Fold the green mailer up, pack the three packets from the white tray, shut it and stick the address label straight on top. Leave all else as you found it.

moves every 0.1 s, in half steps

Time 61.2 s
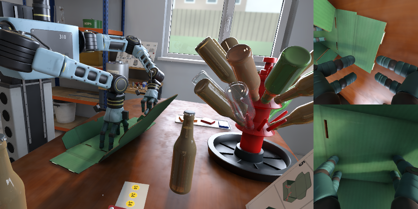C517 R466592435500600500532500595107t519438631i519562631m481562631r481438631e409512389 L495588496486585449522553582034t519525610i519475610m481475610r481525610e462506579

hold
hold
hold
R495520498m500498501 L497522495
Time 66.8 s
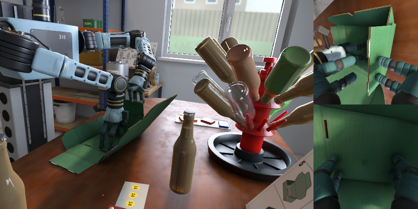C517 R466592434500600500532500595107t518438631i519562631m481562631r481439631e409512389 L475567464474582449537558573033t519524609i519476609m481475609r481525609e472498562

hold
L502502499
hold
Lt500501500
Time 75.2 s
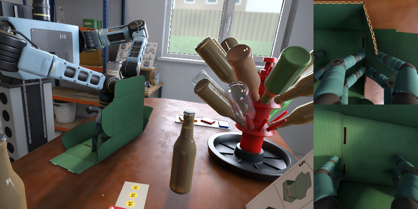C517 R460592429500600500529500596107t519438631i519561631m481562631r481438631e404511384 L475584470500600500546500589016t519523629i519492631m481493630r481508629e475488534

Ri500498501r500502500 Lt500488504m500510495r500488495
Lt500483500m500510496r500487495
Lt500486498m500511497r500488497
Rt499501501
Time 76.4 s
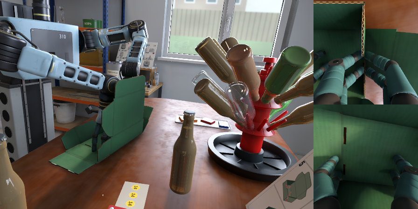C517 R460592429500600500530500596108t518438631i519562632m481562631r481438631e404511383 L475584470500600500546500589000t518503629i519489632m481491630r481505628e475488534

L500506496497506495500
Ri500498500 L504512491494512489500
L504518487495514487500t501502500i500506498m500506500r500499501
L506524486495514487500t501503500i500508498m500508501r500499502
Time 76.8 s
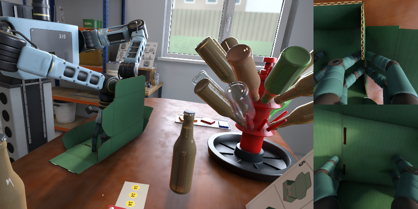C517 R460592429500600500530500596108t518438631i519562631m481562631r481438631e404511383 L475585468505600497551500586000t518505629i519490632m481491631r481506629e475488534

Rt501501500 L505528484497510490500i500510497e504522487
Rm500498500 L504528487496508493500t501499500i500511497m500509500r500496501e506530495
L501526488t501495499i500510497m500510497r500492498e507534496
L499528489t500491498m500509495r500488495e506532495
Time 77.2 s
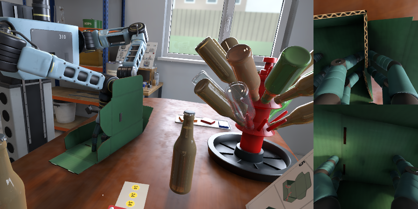C517 R460592429500600500529500596108t519438631i519562631m481562631r481438631e404511383 L476589466509599495554499584000t519508631i519494631m481494633r481509632e475491532

L498528492499502498500e506536495
L496530493t499494497i500498499m500497498r500495496e505536493
Lt498492496i500497498m500494499
Lt498490494i500496498m500493499r500493495
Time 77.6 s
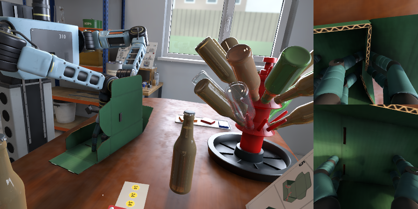C517 R460592429500600500529500596107t519438631i519562631m481561631r481438631e404511383 L476591465510599495555499584000t518506630i519492630m481490631r481508630e476495532

Rm500499501 L496516497t499487493m500497498r500490495
Lt499486493i500497502m500503497r500488493
Lt500485493i500502502m500509497r500488494
hold
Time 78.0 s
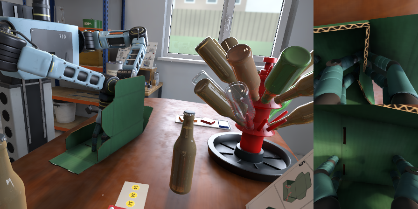C517 R460592429500600500529500596107t519438631i519561631m481561631r481438631e404511383 L476592466509599495555499584000t518504629i519491629m481488630r481504628e476496532

hold
R497506499t500502500i500497500m500498500 Lt502500501i500506501r500501502
R497490499t500513500i500488500m500488500r500512500 L495516496i500508500
R497468499 L496520497t503499501i500508501r500501503e503520501
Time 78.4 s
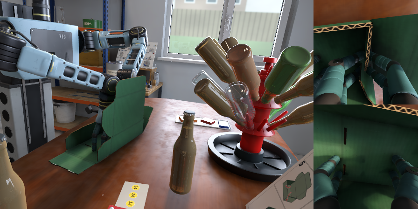C517 R460592428500600500529500596096t519444631i519557631m481557631r481443632e404511383 L476591465509600495555499584000t519506630i519493630m481490630r481508631e476496532

R487436496502494499500t500512500i500488500m500488500r500512500 Lt503497500i500508501r500497501
R475414491503486496500t500511495i500488497m500489498r500511499 L498522501t502493499r500493499
R455420474507468492500t500513488i500488491m500489492r500511492 Lt501490497i500504501r500489495
R442442458511450487500t500517484i500486486m500487487r500512488
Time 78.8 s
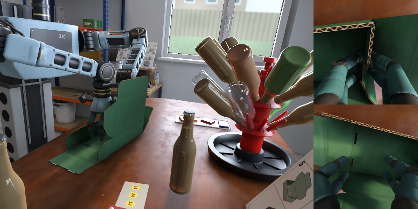C517 R456580426503600502520497598065t519461624i519542627m481543628r481457628e399506379 L476591465508600495555499584000t519508632i519494631m481491630r481508632e476497533

R433466445515434485500t500515485i500484484m500483483r500517483
R430480439516428483500t499511489i500487486m500486486r500514485 Lt499495497i500497500r500496497
R432486438516426483500t500504496i500490490m500489489r500511489 Lt498492494i500495499r500496496
R435490437515426481500t500502497i500497495m500496495r500504495 Lt498489492i500493499
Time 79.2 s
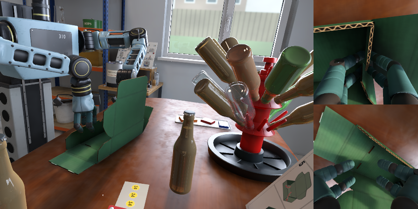C517 R445576417510599514480489597037t519473611i519527612m481527612r481473612e381505368 L476591465508600496555499584000t519507629i519493629m481492629r481509631e476497533

R450496434516426478500t500501498i500498497m500498497r500502497 Lt498486491i500492500r500493495
R468506426515426477500t500500499i500499500m500500499r500501500 Lt498485492i500492503r500489494
R497518416515428472500t500507496i500488494m500489494r500512494 Lt499485494i500499503r500485493
R524528407516432467500t500501500i500499500m500499499r500502499
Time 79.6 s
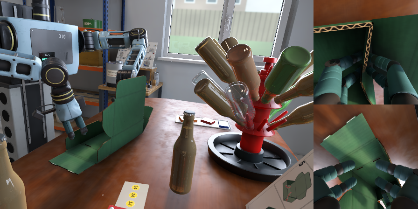C517 R440577405515595528441486580028t519477609i519521609m481522609r481478609e364507363 L476592465509600495555499584000t517503628i519490628m481491629r481507629e476498533

R542536399516434462500t500506497i500492495m500492495r500508495
R551542399514436461500t500497502i500505502m500504502r500496501 Lt502502502i500508501r500496500
R560552412512448467500t500497501i500504501r500496501e539526507 Lt504503503r500495499
R566560432508462476500m500505502e558532512 Lt506504503r500492498
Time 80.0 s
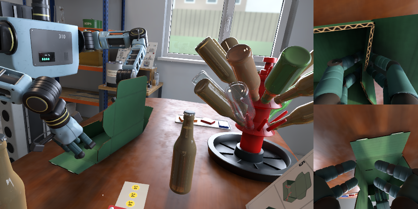C517 R449584390521588542416494554031t519476609i519523609m481523609r481477609e363512363 L476591465509600495555499584000t518505630i519492629m481492629r481509631e476498533

R553548459503478485500e556524512 Lt506502503i500508501r500488496
Re531516508 Lt506500502r500485494
Lt504498501r500483492
hold
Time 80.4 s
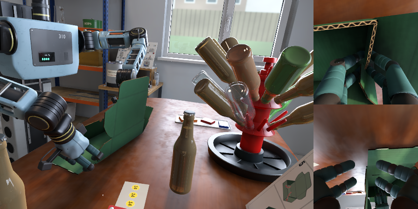C517 R454589386522587545413498548034t519475610i519525609m481525609r481475610e370515365 L476591464508600495555499584000t521506631i519492631m481490630r481507631e476497532

hold
hold
hold
hold
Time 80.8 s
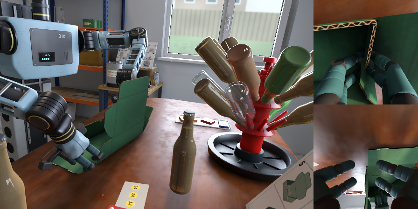C517 R454589386523587545413498549034t519475610i519525609m481525609r481475610e370515365 L476591464508600495555500584000t521506631i519492631m481490630r481506631e476497533

R504500503
hold
hold
hold
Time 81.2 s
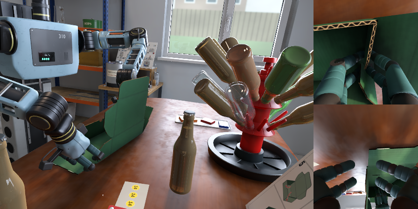C517 R454589386523587544413498549034t519475610i519525609m481525609r481475610e370515365 L476591464508600495555500584000t521506631i519492631m481490630r481506631e476497533

hold
R504502500
R507504501
R514504518
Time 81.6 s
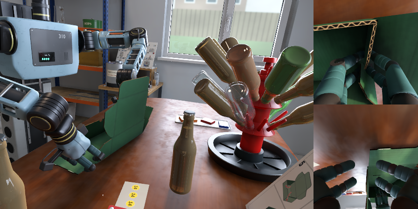C517 R455589386523587545413498549034t519475610i519525609m481525609r481475610e370515365 L476591464508600495555500584000t521506631i519492631m481490630r481506631e476497533

R520502535
R524500551
R525500557
R525500561
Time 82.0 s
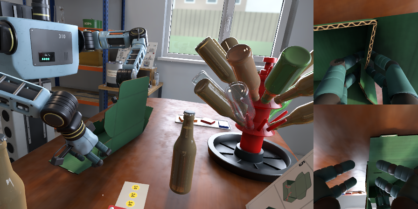C517 R458589394522587544413498549034t519475610i519525609m481525609r481475610e374516366 L476591464508600495555500584000t521506631i519492631m481490630r481506631e476497533

R522500559500502500500
R502496551501504502500
R477494543502506504500
R459490539503512505500
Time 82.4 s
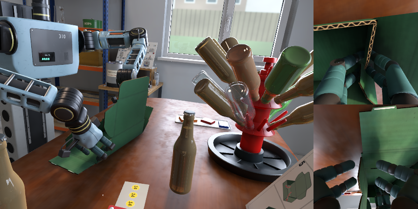C517 R458589402523587544414497551034t519475610i519525609m481525609r481475610e375515366 L476591464508600495555500584000t521506631i519492631m481490630r481506631e476497533

R453488540506518511500
R460486545507532517500
R469486552508544525500
R479486558509556529500r500501499
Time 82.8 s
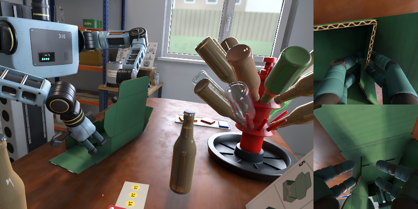C517 R452587409522587543426487566034t519475610i519525609m481525609r481474610e371513365 L476591464508600495555500584000t521506631i519492631m481490630r481506631e476497533

R488486565506562533500e522474502
R498490566501566533500r500502499e541476510
R509492565493564531500e555474514
R521498561484554517500r500502499e565472520
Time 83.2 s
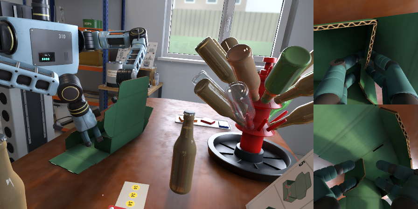C517 R452585419521591535457477587034t519475610i519525609m481525609r481474610e375509366 L476591464508600495555500584000t521506631i519492631m481490630r481506631e476497533

R530502557477544503500e572476526
R539506549477542487500e563484526
R547508543482544478500e554498526 Le501512497
R553508533485550476500
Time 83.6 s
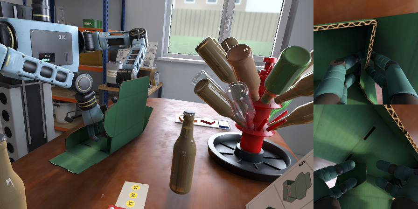C517 R458586426532593517478490597034t519475610i519525609m481525609r481475609e386507370 L476591464508600495555500584000t521506631i519492631m481490630r481506631e476498533

R555508528488552477500
R541504519492542484500
R523498510495524491500
R501474502501502497500
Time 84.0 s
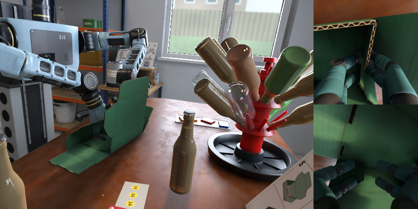C517 R464587428542591505499495600034t519475610i519525609m481525609r481476609e393509374 L476591464508600495555500584000t521506631i519492631m481490630r481506631e476498533

R487450496504484503500
R478430493505476504500r500499500
R472428490505470506500
R458448475502456504500e434470469
